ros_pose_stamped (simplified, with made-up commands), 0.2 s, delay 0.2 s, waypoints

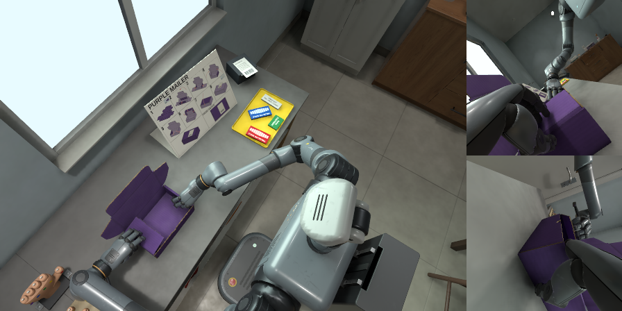R 515 14 20, 53 20 -82, -5 98 20, 5, tips 17 35 123, 24 56 124, 6 58 124, -14 59 121. L 527 247 91, -1 -57 -82, 2 82 -57, 32, tips 17 -23 123, 26 -71 125, 6 -71 124, -15 -71 121. Camera 189 248 1232, 19 -40 -90, -83 -55 6
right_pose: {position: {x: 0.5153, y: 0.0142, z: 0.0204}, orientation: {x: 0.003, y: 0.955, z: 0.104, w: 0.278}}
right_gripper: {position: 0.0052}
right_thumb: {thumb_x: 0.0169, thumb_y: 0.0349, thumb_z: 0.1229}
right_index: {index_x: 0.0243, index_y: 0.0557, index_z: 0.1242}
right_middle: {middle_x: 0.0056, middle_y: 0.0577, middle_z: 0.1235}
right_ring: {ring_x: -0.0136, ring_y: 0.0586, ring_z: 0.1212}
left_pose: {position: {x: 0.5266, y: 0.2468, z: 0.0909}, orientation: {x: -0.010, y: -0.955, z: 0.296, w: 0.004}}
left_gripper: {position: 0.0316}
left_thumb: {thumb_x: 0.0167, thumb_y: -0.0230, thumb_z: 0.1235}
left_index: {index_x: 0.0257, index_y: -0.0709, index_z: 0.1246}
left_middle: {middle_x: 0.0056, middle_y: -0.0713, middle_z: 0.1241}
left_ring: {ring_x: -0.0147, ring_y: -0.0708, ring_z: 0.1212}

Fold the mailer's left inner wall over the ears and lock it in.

right_pose: {position: {x: 0.5150, y: 0.0110, z: 0.0016}, orientation: {x: -0.005, y: 0.949, z: 0.096, w: 0.300}}
right_gripper: {position: 0.0000}
right_thumb: {thumb_x: 0.0180, thumb_y: 0.0489, thumb_z: 0.1181}
right_index: {index_x: 0.0233, index_y: 0.0488, index_z: 0.1217}
right_middle: {middle_x: 0.0056, middle_y: 0.0563, middle_z: 0.1226}
right_ring: {ring_x: -0.0135, ring_y: 0.0553, ring_z: 0.1201}
left_pose: {position: {x: 0.5239, y: 0.2394, z: 0.0767}, orientation: {x: -0.009, y: -0.958, z: 0.286, w: 0.006}}
left_gripper: {position: 0.0313}
left_thumb: {thumb_x: 0.0168, thumb_y: -0.0229, thumb_z: 0.1234}
left_index: {index_x: 0.0256, index_y: -0.0709, index_z: 0.1246}
left_middle: {middle_x: 0.0056, middle_y: -0.0703, middle_z: 0.1250}
left_ring: {ring_x: -0.0149, ring_y: -0.0705, ring_z: 0.1212}
